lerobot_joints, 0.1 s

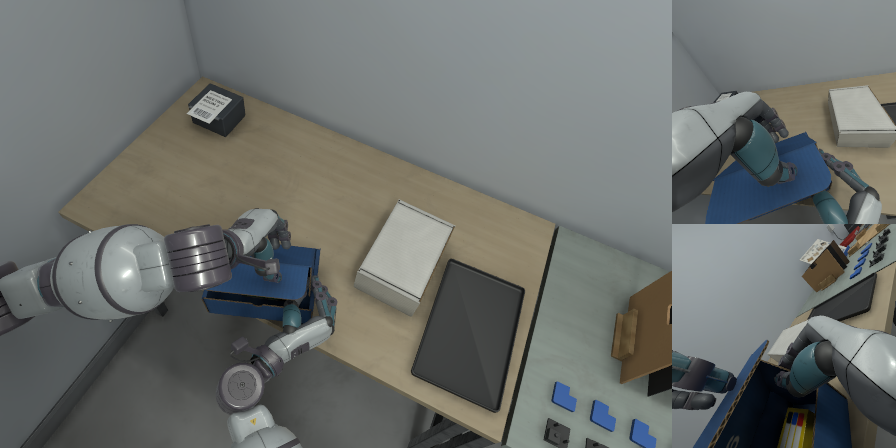R joints 20 25 -47 111 -57 -66 164, 650 -70 128, 90 40 -15, 41 -91 1, 0, tips 23 46 153, 29 63 155, 5 64 152. L joints 50 25 -49 122 13 -99 82, 631 -1 221, 14 -28 -95, -93 -37 -3, 51, tips 21 -21 153, 30 -92 155, 6 -92 155. Torso joints 545. Base. Camera 284 -232 987, 52 18 -84, 45 -89 8
{"right_j1.pos": 20.5, "right_j2.pos": 25.0, "right_j3.pos": -47.3, "right_j4.pos": 110.7, "right_j5.pos": -56.5, "right_j6.pos": -65.7, "right_j7.pos": 163.7, "right_grip.pos": 0, "right_thumb_x.pos": 22.6, "right_thumb_y.pos": 45.8, "right_thumb_z.pos": 152.6, "right_index_x.pos": 28.6, "right_index_y.pos": 62.6, "right_index_z.pos": 154.8, "right_middle_x.pos": 5.3, "right_middle_y.pos": 63.6, "right_middle_z.pos": 152.2, "left_j1.pos": 49.9, "left_j2.pos": 25.3, "left_j3.pos": -49.0, "left_j4.pos": 121.8, "left_j5.pos": 12.8, "left_j6.pos": -99.3, "left_j7.pos": 82.2, "left_grip.pos": 43, "left_thumb_x.pos": 21.1, "left_thumb_y.pos": -20.8, "left_thumb_z.pos": 152.5, "left_index_x.pos": 30.0, "left_index_y.pos": -91.6, "left_index_z.pos": 154.8, "left_middle_x.pos": 5.9, "left_middle_y.pos": -92.2, "left_middle_z.pos": 154.6, "t1.pos": 544.7, "forward.pos": 0.0, "left.pos": 0.0, "turn_left.pos": 0.0}

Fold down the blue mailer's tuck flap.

{"right_j1.pos": 20.5, "right_j2.pos": 25.0, "right_j3.pos": -47.3, "right_j4.pos": 110.7, "right_j5.pos": -56.5, "right_j6.pos": -65.6, "right_j7.pos": 163.8, "right_grip.pos": 0, "right_thumb_x.pos": 23.8, "right_thumb_y.pos": 74.9, "right_thumb_z.pos": 140.5, "right_index_x.pos": 28.7, "right_index_y.pos": 38.8, "right_index_z.pos": 143.8, "right_middle_x.pos": 6.8, "right_middle_y.pos": 55.7, "right_middle_z.pos": 148.1, "left_j1.pos": 50.3, "left_j2.pos": 25.1, "left_j3.pos": -49.6, "left_j4.pos": 121.9, "left_j5.pos": 12.5, "left_j6.pos": -100.9, "left_j7.pos": 81.8, "left_grip.pos": 45, "left_thumb_x.pos": 20.1, "left_thumb_y.pos": -17.8, "left_thumb_z.pos": 153.5, "left_index_x.pos": 29.9, "left_index_y.pos": -91.3, "left_index_z.pos": 154.3, "left_middle_x.pos": 6.0, "left_middle_y.pos": -92.4, "left_middle_z.pos": 154.6, "t1.pos": 544.6, "forward.pos": -0.1, "left.pos": 0.0, "turn_left.pos": 0.0}
